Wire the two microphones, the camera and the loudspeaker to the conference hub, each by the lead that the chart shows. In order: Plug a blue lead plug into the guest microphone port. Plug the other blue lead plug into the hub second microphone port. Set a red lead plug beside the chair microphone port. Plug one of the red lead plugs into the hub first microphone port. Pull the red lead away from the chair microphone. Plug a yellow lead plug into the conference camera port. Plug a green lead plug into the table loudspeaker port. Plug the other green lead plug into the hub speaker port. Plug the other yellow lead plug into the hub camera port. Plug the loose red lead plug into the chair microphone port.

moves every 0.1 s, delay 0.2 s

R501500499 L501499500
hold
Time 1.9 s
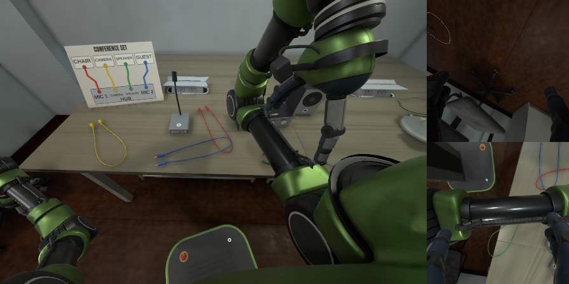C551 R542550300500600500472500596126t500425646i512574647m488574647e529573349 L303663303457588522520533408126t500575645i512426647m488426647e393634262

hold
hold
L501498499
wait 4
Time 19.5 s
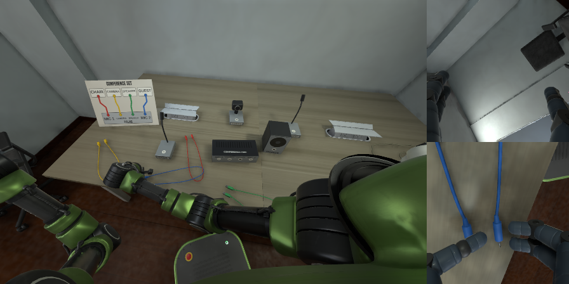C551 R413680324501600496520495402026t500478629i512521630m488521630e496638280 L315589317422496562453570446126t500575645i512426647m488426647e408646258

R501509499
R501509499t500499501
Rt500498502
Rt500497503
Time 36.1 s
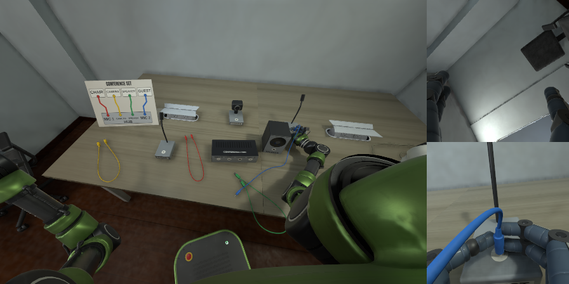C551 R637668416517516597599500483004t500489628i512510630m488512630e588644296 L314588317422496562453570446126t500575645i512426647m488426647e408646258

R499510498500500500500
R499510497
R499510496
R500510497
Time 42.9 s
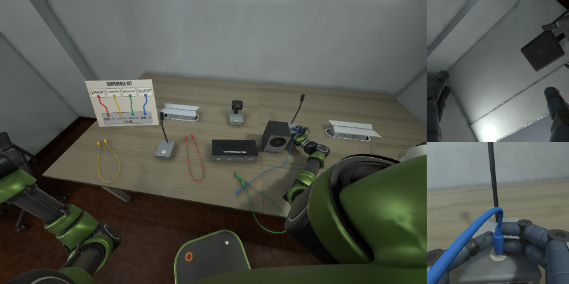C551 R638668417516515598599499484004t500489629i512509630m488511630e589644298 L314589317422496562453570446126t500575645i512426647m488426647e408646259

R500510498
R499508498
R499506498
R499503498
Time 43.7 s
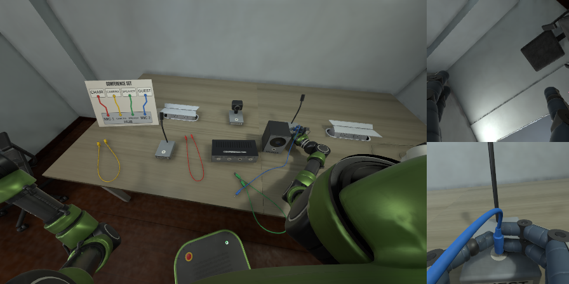C551 R637668416516516597599500484004t500489629i512509630m488511630e588644297 L314588317422496562453570446126t500575645i512426647m488426647e408646258

hold
R500502498t500506497i500496498m500495498
Rt500499500i500499500m500499500
Rt500498500i500501500m500501500
Rt500498500i500503500m500503500
Rt500497499i500504499m500504499
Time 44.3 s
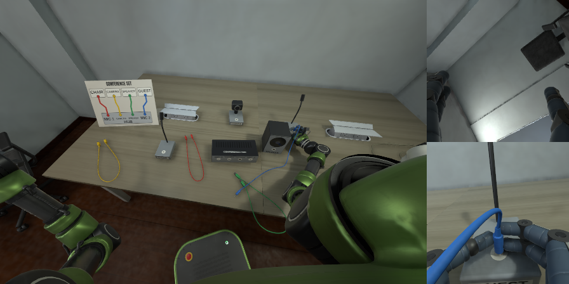C551 R638668416516516597599500484007t500487629i512510631m488512631e588644296 L314588317422496562453570446126t500575645i512426647m488426647e408646258

Rt500494500i500509500m500507500
Rt500493500i500509500m500505500
Rt500496500i500506500
Ri500502500
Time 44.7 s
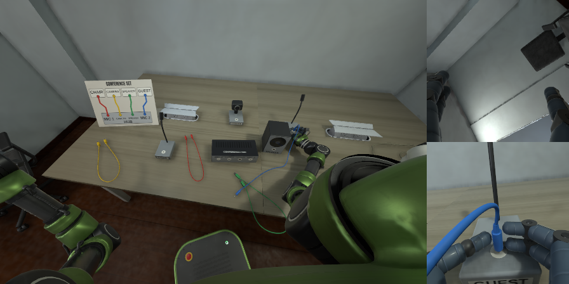C551 R637669415516516597599500484020t500481629i512518630m488518631e588644296 L314588317422496562453570446126t500575645i512426647m488426647e407646258

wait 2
R499498499
R499497499500501500500
R499497499
R499498499499501500500
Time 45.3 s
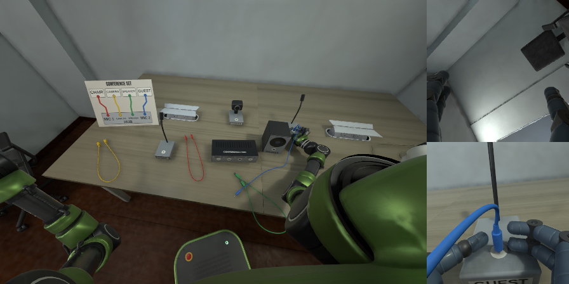C551 R637668415516516597599500484022t500480629i512520630m488519631e587644296 L314588317422496562453570446126t500575645i512426647m488426647e407646258

hold
R499499499500501500500
R500499499
hold
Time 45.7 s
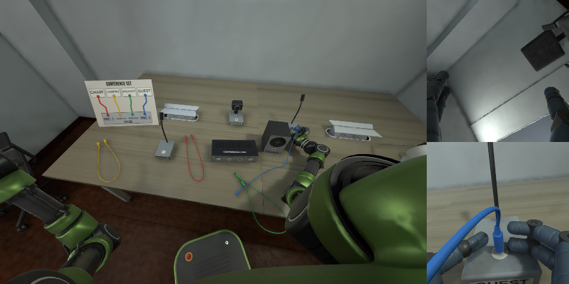C551 R637668415517517597598500483022t500480629i512520630m488519631e587645296 L314588317422496562453570446126t500575645i512426647m488426647e408646258

hold
R501498499
R501498500t500504500i500496500m500496500
Ri500495500m500495500
Rt500504500m500495500
R500499499t500504500i500495500m500495500
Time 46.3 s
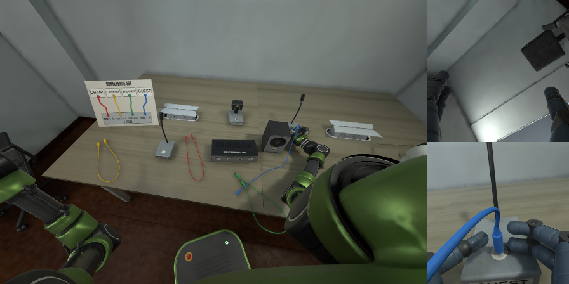C551 R637668416518516597598500482019t500482629i512518630m488517631e587645296 L314588317422496562453570446126t500575645i512426647m488426647e408646258

Rt500504500i500495500m500495500
Rt500504500i500495500m500495500
Rt500499500i500495500m500499500
Ri500495500m500500499
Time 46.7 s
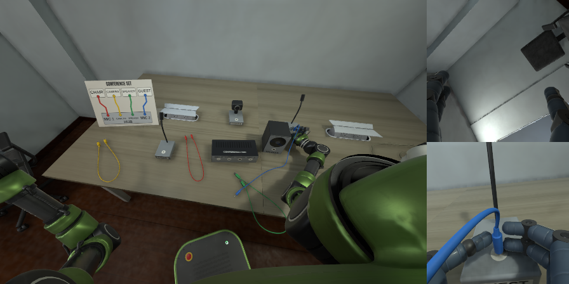C551 R637668416518516597598500482009t500486629i512512630m488512631e587645296 L314588317422496562453570446126t500575645i512426647m488426647e408646258

Ri500495500
Rt500503499i500500499m500497499
Rt500509496i500498498m500494498
Rt500510495i500497497m500493497
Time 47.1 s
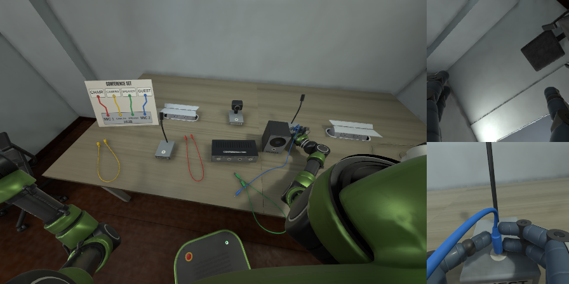C551 R638668416518516597598500482008t500484630i512508631m488512631e587645296 L314588317422496562453570446126t500575645i512426647m488426647e408646258

Ri500495497
Rm500493496
hold
R500502499
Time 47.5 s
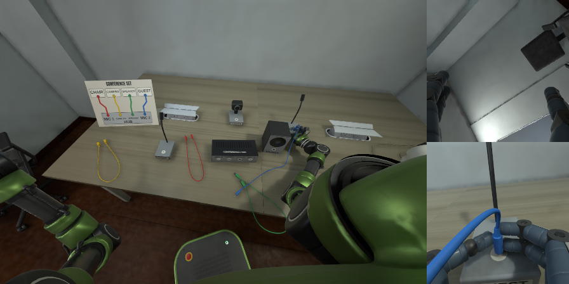C551 R638668416518516597598500482005t500487629i512508630m488511630e587645296 L314588317422496562453570446126t500575645i512426647m488426647e408646258

R499506499
R499509498i500494497m500492496
R499511498t500509495
R499512497499500501500i500493496m500491495
Rt500510494m500490495
